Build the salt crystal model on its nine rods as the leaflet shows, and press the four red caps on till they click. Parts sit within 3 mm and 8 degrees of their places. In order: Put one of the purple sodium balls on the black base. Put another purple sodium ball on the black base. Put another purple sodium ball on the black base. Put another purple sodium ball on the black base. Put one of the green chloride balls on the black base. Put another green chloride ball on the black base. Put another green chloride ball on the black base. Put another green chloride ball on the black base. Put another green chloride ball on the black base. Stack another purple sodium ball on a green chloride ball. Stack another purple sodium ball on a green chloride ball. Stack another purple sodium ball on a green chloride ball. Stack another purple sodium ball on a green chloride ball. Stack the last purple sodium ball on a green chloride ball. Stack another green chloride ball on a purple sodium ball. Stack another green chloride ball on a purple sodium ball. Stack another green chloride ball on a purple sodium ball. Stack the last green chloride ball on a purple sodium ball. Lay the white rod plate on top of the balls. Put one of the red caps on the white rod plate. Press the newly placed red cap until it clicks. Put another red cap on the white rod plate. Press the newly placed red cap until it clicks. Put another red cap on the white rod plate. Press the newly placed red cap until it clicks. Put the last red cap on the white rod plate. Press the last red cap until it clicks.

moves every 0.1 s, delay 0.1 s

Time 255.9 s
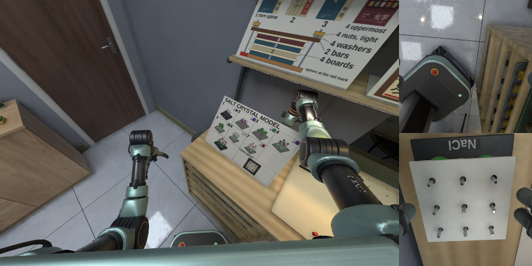C549 R618641376500600500432500427104t500439645i512560647m488560647e590581301 L441659332500600500565500576126t500575645i512426647m488426647e444624256

R506479477500502500500t500503500i500498500m500497500
R510486464500508500500t500506501i500497501
R512493455500514500500t500505500i500497500m500497500
R512497454500517501500t500501500i500499500m500499500
R509498461500518501500t500502500i500497500m500497500
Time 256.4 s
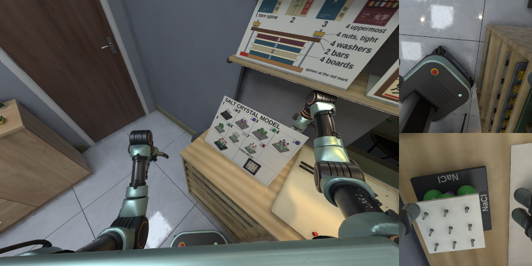C549 R623634360501600501422501437096t500444645i512557647m488557647e601592287 L441659332500600500565500576126t500575645i512426647m488426647e444624256

R507499463499520501500t500502500i500496500m500495500
R506500463499520501500t500507500i500492500m500491500
R506501463500519500500t500508500i500496500m500495500
R505501463500519500500t500506500i500495500m500495500
R503501467500517501500t500506500i500495500m500495500
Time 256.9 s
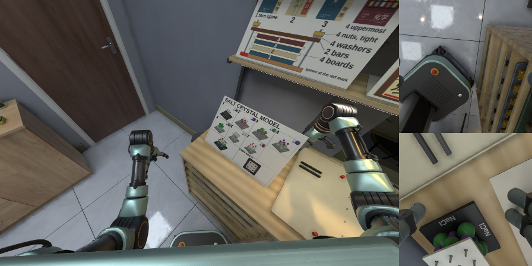C549 R627634340501600501405501469083t500451645i512551647m488550647e617594265 L441659332500600500565500576126t500575645i512426647m488426647e444624256

R501500473500514501500t500505500m500495500
R500500480499510501500t500499500i500495500m500495500
R500500486499507501500t500499500i500496500
R500499493t500501500
R500499497500501500500t500499500i500499500
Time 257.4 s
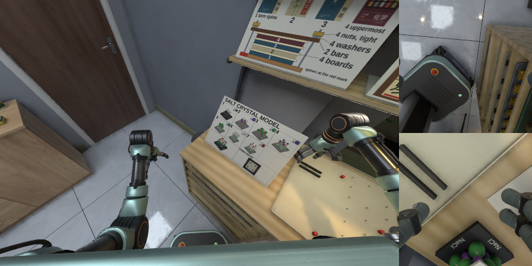C549 R628635329500600500401500489073t500453645i512544647m488543646e628584250 L441659333500600500565500576126t500575645i512426647m488426647e444624257

Rt500504500i500496500m500496500
Rt500502500i500499500m500499500
Rt500506500i500496500m500496500
Rt500501500i500501500m500501500 L500498499
L500496499
Rt500498500e498499500 L499494499e500494501
Re497498500 L499493499e499491500
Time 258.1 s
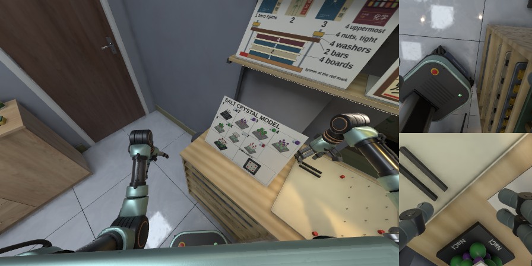C549 R628635329500600500401500489067t500457645i512542647m488541647e628583250 L441658333500600500565500576126t500575645i512426647m488426647e444624257

Rm500501500e496498500 L499492499e500490500
Re496498500 L499490499e500490501
R499500499e495497500 L499488499e500488501
Re494497500 L499487499e500487501
Re493496500 L499485499e500485501
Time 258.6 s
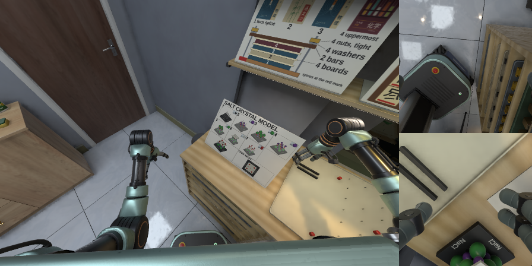C549 R628640329500600500401500489069t500456645i512542647m488542646e626587250 L441659333500600500565500576126t500575645i512426647m488426647e444624257

Re493495500 L499483499e500483501
Re493494500 L499481499e500481501
Re492493501 L499481499e500481501
Re491492501 L499480499e500480501
Re491492501 L499480499e500479501
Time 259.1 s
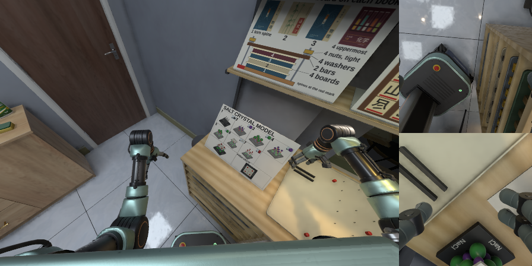C549 R628650329500600500401500489069t500456645i512542647m488542646e623592250 L441658333500600500565500576126t500575645i512426647m488426647e444624257

Re490491501 L499478499e500479501
Re490492502 L499478499e500479501
Re490491502 L500477499e500479502
Re491490502 L500477499e500479502
Re491490502 L499476499e500479502
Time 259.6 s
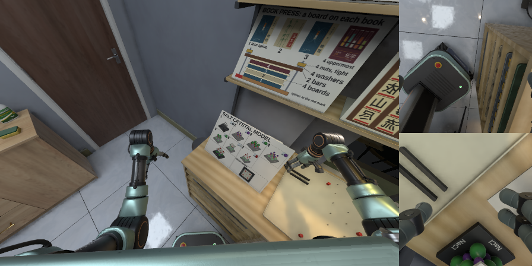C549 R627661329500600500401500489069t500456645i512542647m488542646e618599250 L441658333500600500565500576126t500575645i512426647m488426647e444624257

Re490489503 L499476499e500479502
Re490489503 L499477499e500478502
Re490488503 L499478499e500479501
Re490488504 L499478499e500479501
Re490487504 L499478499e500479501
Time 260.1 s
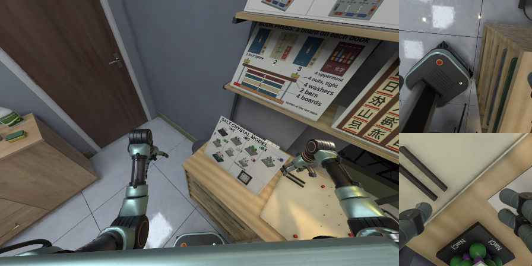C549 R628672329500600500401500489069t500456645i512542647m488542646e613604251 L441657333500600500565500576126t500575645i512426647m488426647e444624257

R500498499e490487505 L499479499e500479501
R500498499e491486505 L499480499e500479501
Re490486506 L499481499e500479500
Re490486506 L499482499e500479500
Re490486507 L499484499e500480500
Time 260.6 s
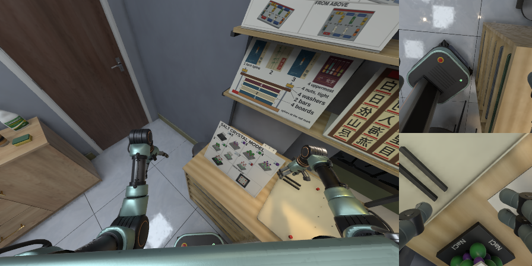C549 R628684329500600500401500489069t500456645i512542647m488542646e608608254 L441657333500600500565500576126t500575645i512426647m488426647e444624257

Re492487506 L499486499e500483500
R499498499e493489505 L499487499e500486500
Re495491505 L499488498e500488501
Re496492504 L499489499e500490501
Re496494504 L499491499e500492501
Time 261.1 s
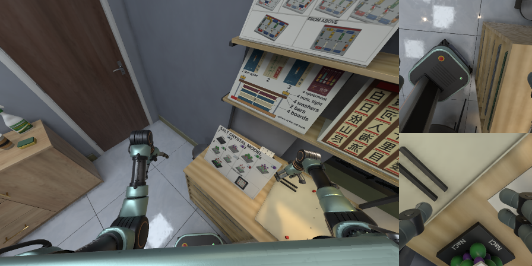C549 R628692329500600500401500489069t500456645i512542647m488542646e604610257 L441659333500600500565500576126t500575645i512426647m488426647e444624257

L499493499e500494501
L499495499e500496501
Le500497501
hold
hold
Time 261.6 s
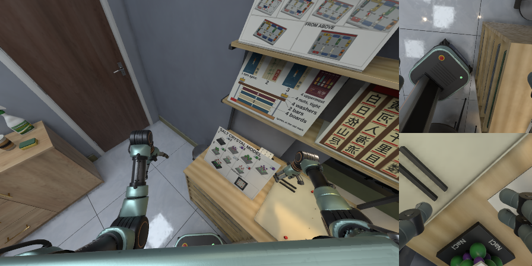C549 R628695329500600500401500489069t500456645i512542647m488542646e603610258 L441659333500600500565500576126t500575645i512426647m488426647e444624257

R499498498t500501500i500499500m500499500
R499497494500503500500
R500497489501506500500t500503500i500497500m500497500
R500499483501509500500t500504500
R500501476500512500500t500503500i500497500m500497500
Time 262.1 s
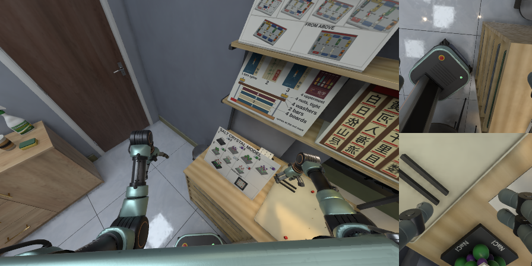C549 R628695326500600501400500495066t500458646i512541647m488541646e604610255 L441659333500600500565500576126t500575645i512426647m488426647e444624256

R500502469500516500500t500501500i500499500m500499500
R499503465500518500500t500504500i500497500m500497500
R499503463500519501500t500503500i500497500m500497500
R498503463500519501500t500505500i500491500m500491500
R498503464500519500500t500505500i500495500m500495500
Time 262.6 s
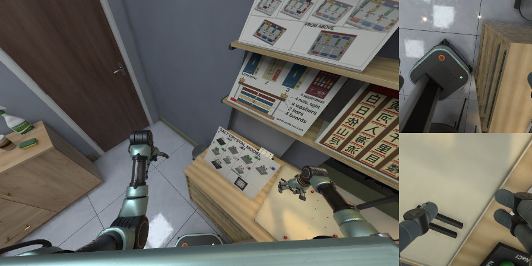C549 R628697309500600500404500526058t500462646i512537647m488537647e611608239 L441659333500600500565500576126t500575645i512426647m488426647e444624257

R498504463500519500500t500509500i500492500m500492500 L499499499
R498504464500519500500t500505500m500495500
R497504463500519500500t500505500i500495500m500495500
R496504464500519500500t500505500i500494500m500495500
R496504463500519501500t500505500i500494500m500495500
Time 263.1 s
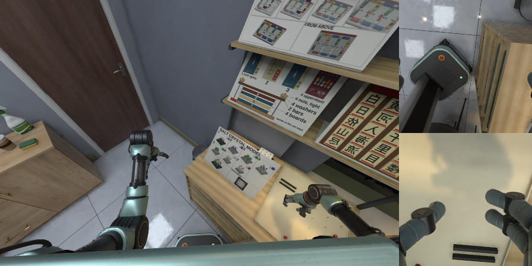C549 R627700290501600500419501559040t500471646i512528647m488528647e617600224 L441659333500600500565500576126t500575645i512426647m488426647e444624257

R495504464500519501500t500505500i500495500m500495500
R495504465500519500500t500501500i500499500m500499500
R494505463500520500500t500505499i500496499m500497499
R493505463500519500500t500502500i500498500m500498500
R491506457500517500500t500503499i500497499
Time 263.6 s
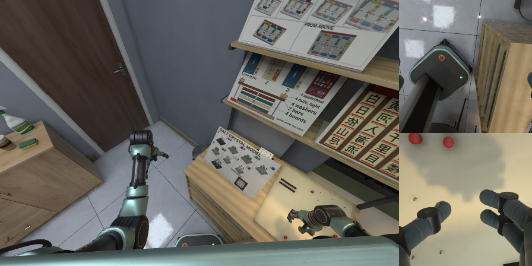C549 R624703270500600500445500584028t500477645i512522646m488523646e621591213 L441659333500600500565500576126t500575645i512426647m488426647e444624257

R490508453500515500500t500500501i500500501
R490511457500510500500i500501500m500499500
R492513468500504500500t500499500i500501500
R495514481500501500500
R497514490
